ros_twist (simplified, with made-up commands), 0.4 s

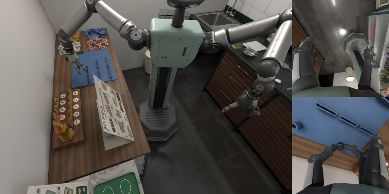R -32 -748 886, 0 0 -100, 65 76 0, 17, tips 0 -19 144, 23 86 142, 0 16 146, -23 79 145. L 435 372 1015, 0 0 -100, 0 -100 0, 126, tips 0 76 145, 23 -74 147, 0 -74 147, -23 -74 147. Base. Camera 890 -183 1706, -61 2 -79, -2 100 4

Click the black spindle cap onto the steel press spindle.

right_twist: {linear: {x: 0.224, y: 0.035, z: 0.070}, angular: {x: 0.01, y: 0.01, z: 0.41}}
right_gripper: {position: 0.003}
right_thumb: {thumb_x: 0.000, thumb_y: 0.000, thumb_z: 0.000}
right_index: {index_x: 0.000, index_y: 0.000, index_z: 0.000}
right_middle: {middle_x: 0.000, middle_y: 0.000, middle_z: 0.000}
right_ring: {ring_x: 0.000, ring_y: 0.000, ring_z: 0.000}
left_twist: {linear: {x: 0.000, y: 0.000, z: 0.000}, angular: {x: 0.00, y: 0.00, z: 0.00}}
left_gripper: {position: 0.126}
left_thumb: {thumb_x: 0.000, thumb_y: 0.000, thumb_z: 0.000}
left_index: {index_x: 0.000, index_y: 0.000, index_z: 0.000}
left_middle: {middle_x: 0.000, middle_y: 0.000, middle_z: 0.000}
left_ring: {ring_x: 0.000, ring_y: 0.000, ring_z: 0.000}
cmd_vel: {linear: {x: 0.000, y: 0.000}, angular: {z: 0.000}}
